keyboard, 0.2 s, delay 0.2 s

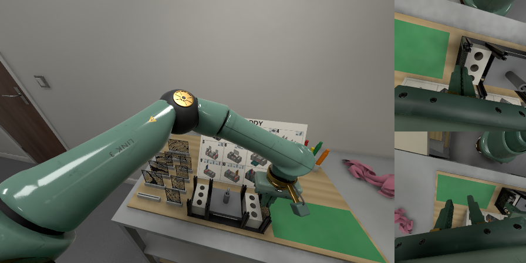R 445 265 118, 0 100 -1, -98 0 -21, 29. L 228 439 230, 0 100 0, -98 0 21, 2. Base. Camera 546, 0 56 83, 100 0 0

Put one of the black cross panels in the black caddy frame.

L> z11
